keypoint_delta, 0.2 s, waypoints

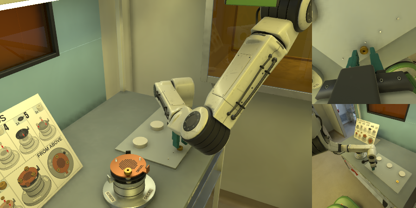R 92 645 950, 0 100 -1, 82 1 57, 31. Base. Camera 688, 0 45 89, 100 0 0

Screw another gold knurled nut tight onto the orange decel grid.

R500502500500501500500501500 B500500500
